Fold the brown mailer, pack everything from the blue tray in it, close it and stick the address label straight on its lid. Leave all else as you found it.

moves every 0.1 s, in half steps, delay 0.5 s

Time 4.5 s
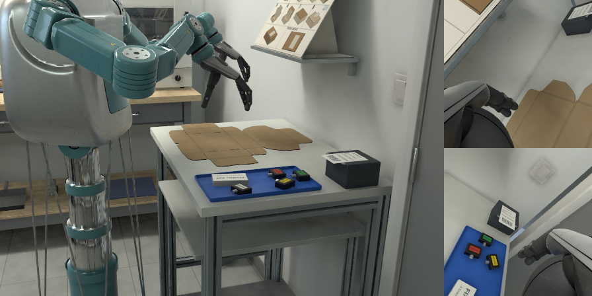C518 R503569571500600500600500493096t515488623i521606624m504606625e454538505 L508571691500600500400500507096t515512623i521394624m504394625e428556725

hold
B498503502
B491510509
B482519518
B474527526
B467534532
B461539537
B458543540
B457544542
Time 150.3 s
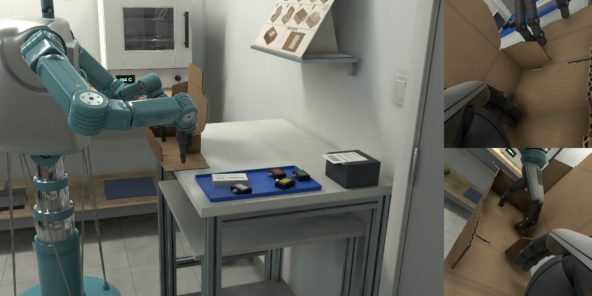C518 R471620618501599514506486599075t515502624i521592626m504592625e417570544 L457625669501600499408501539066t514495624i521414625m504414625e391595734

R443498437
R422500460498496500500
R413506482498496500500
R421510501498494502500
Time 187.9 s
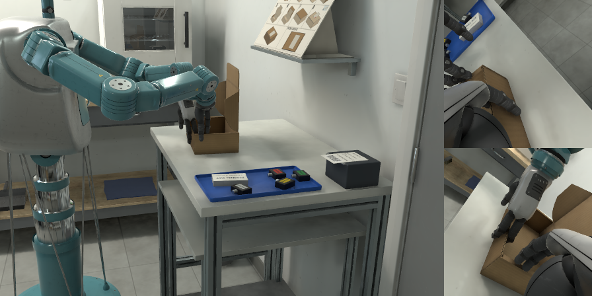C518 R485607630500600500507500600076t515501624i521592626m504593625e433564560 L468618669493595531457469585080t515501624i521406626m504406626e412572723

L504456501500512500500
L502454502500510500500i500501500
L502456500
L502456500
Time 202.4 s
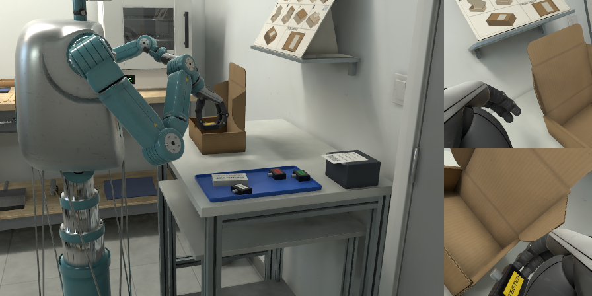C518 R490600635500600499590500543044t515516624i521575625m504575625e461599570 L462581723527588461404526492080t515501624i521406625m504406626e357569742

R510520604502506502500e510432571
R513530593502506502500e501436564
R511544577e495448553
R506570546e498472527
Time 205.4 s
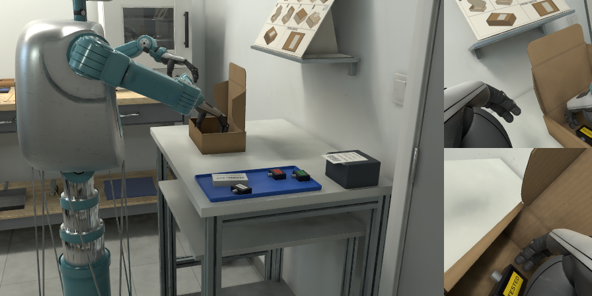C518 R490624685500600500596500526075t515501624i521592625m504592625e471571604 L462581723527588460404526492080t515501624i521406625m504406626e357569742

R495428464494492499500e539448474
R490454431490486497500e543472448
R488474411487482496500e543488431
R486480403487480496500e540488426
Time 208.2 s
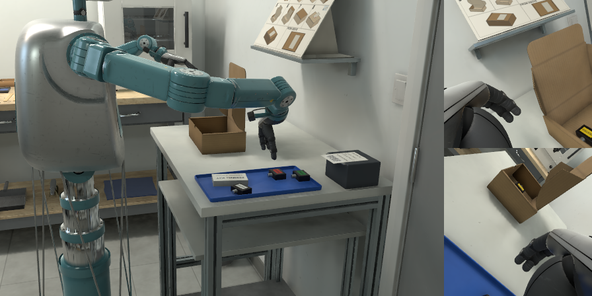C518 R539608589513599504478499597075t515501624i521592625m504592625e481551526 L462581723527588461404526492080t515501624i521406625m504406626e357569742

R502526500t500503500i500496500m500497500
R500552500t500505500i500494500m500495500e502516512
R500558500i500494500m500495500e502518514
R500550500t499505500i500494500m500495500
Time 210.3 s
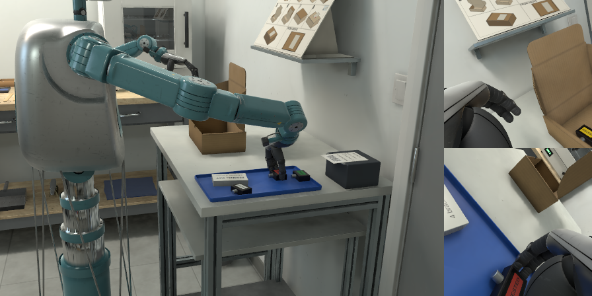C518 R543624586513599504470500595045t515515624i521575625m504576625e484558536 L462581723527588460404526492080t515501624i521406625m504406626e357569742

R443452540500528500500
R425470553500538500500e474470443
R416478562500542502500
R412478565502542502500
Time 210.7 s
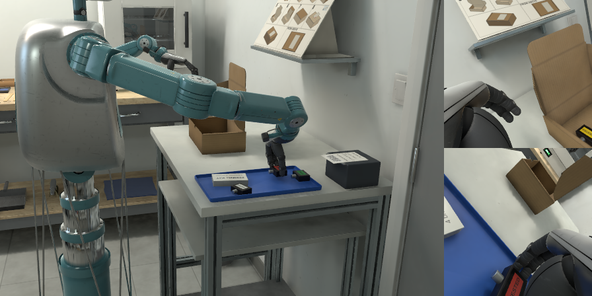C518 R543619586514599504470500595044t515515624i521574625m504575625e484556534 L462581723527588460404526492080t515501624i521406625m504406626e357569742

R412480563502542502500
R414480563502542502500
R414478563502542502500
R414480563502544502500
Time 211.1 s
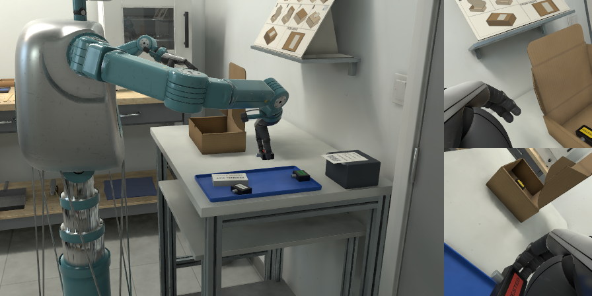C518 R532609594515599500489501599044t515515624i521574625m504575625e479550522 L462581723527588460404526492080t515501624i521406625m504406626e357569742

R418480562502544500500
R422480565502544500500
R440486579502544500500e545512609
R460494592500546502500t501528494m501491498
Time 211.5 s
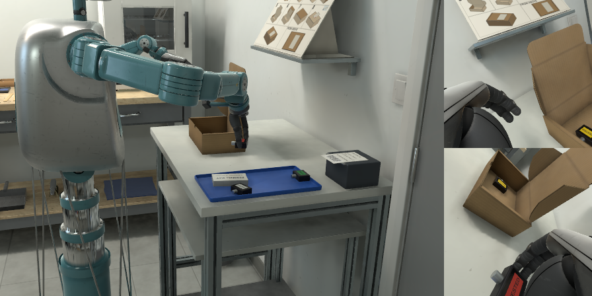C518 R514605607514599496520501598044t515515624i521574625m504575625e478546519 L462581723527588460404526492080t515501624i521406625m504406626e357569742

R474498601500546502500
R478500604500546500500
R478502604500546500500
R482504603500546500500
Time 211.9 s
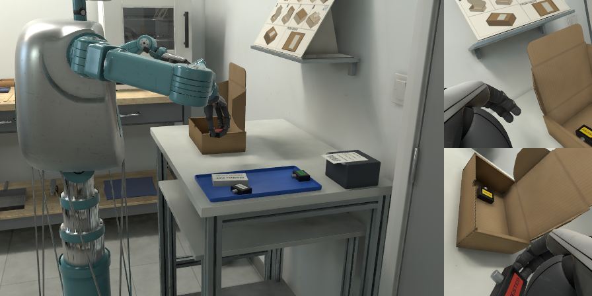C518 R496601621512599493550500587044t515515624i521574625m504575625e484549530 L462581723527588460404526492080t515501624i521406625m504406626e357569742

R502512599500544500500e470508629
R523524592500538498500e465506608
R535540576502532498500e464512586
R533556560502524500500
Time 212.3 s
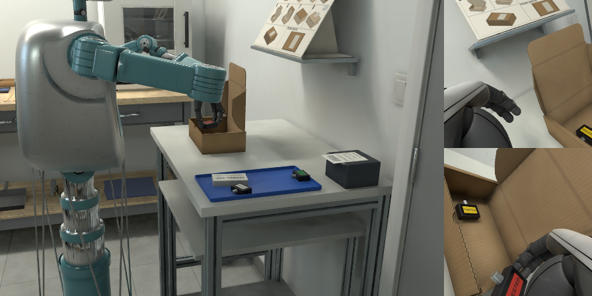C518 R489600642509599490576500565044t514515624i521574626m504575625e491553561 L462581723527588461404526492080t515501624i521406625m504406626e357569743

R521578533502512500500
R510592511
R504574499
R502544498
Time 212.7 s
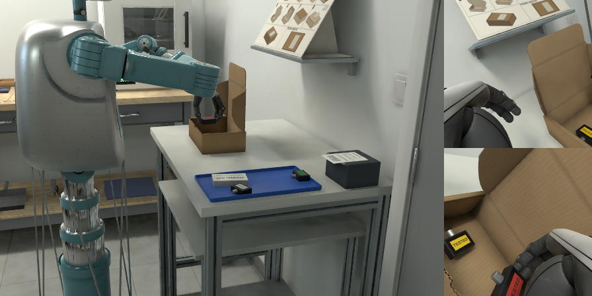C518 R489602663505599487593501537044t514515624i521574626m504575625e485555589 L462581723527588461404526492080t515501624i521406625m504406626e357569742

R500520498500500500500
hold
hold
hold
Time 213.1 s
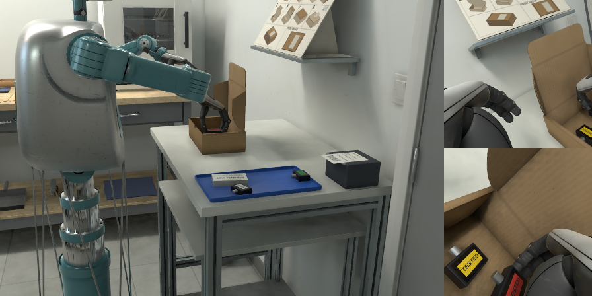C518 R494618671503599487596501526044t514515624i521574626m504575625e479562598 L462581723527588461404526492080t515501624i521406625m504406626e357569742

Re496510499
Re485538496
R500500500e473560494
R500500500500500498500e463566495
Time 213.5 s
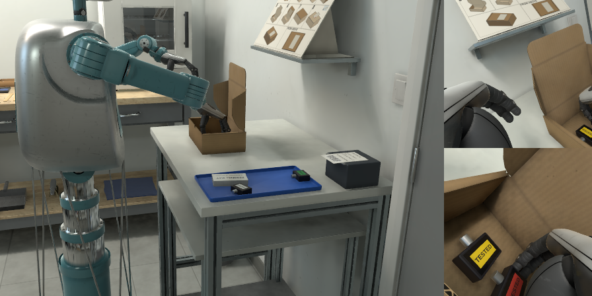C518 R494624671503599487596500526044t514515624i521574626m504575625e478565598 L462581723527588460404526492080t515501624i521406625m504406626e357569742

Re458562500
Re452560503
Re448554505
Rt503528494e443548510
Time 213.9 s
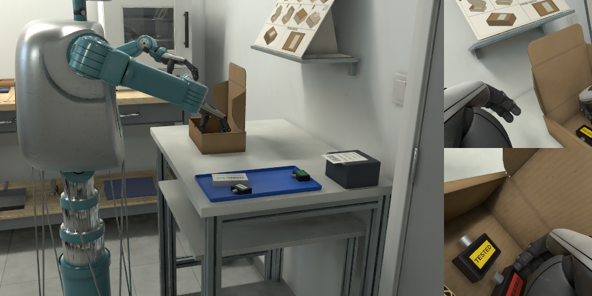C518 R494624671503599487596501526044t514515624i521574626m504575625e476569598 L462581723527588460404526492080t515501624i521406625m504406626e357569742

Re439544515
Re436538517
Re438530519
R500500500e460518514
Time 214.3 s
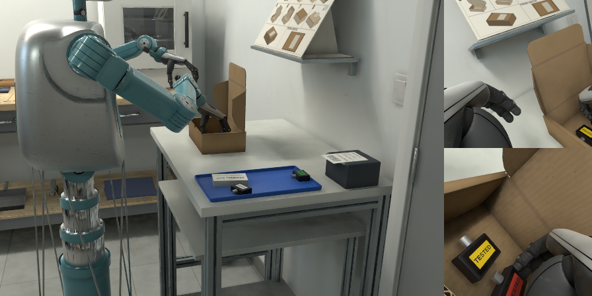C518 R494624671503599487596500526044t514515624i521574626m504575625e468582597 L462581723527588460404526492080t515501624i521406625m504406626e357569742

Re485508506
hold
hold
hold
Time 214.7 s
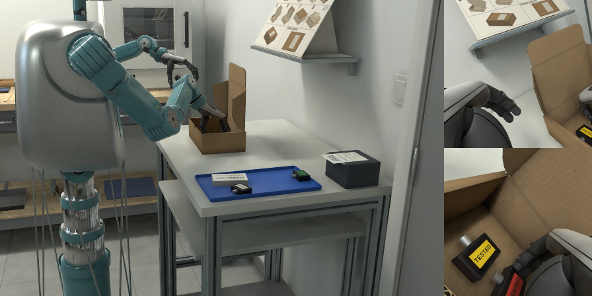C518 R494624671503599487596500526044t514515624i521574626m504575625e455592600 L462581723527588460404526492080t515501624i521406625m504406626e357569742

R500500500t502517498i500489498m500494499
Rt500503500i500498500m500499500
Rt500499500i500501500m500501500
Rt500499500i500502500m500502500
Rt500499500i500502500m500502500
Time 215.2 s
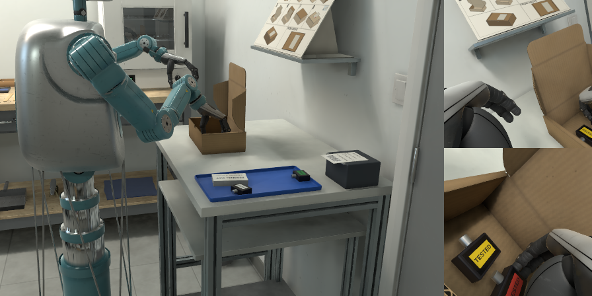C518 R494624671504599487596500526044t514515624i521574626m504575625e450594602 L462581723527588460404526492080t515501624i521406625m504406626e357569742

Rt500498500i500502500m500503500
Rt500494500i500508500m500507500
Rt500490500i500513500m500512500
Rt501490500i500513500m500512500
Rt501494500
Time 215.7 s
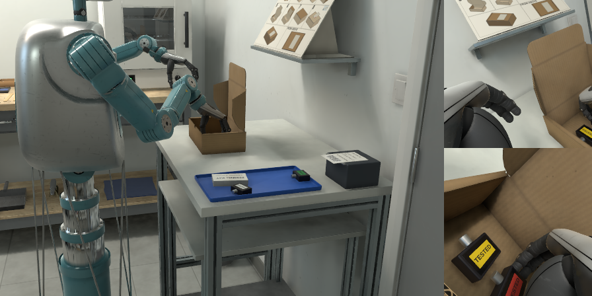C518 R494624671504599487596500526049t514513625i521576626m504577626e450594602 L462581723527588460404526492080t515501624i521406625m504406626e357569742

hold
hold
hold
hold
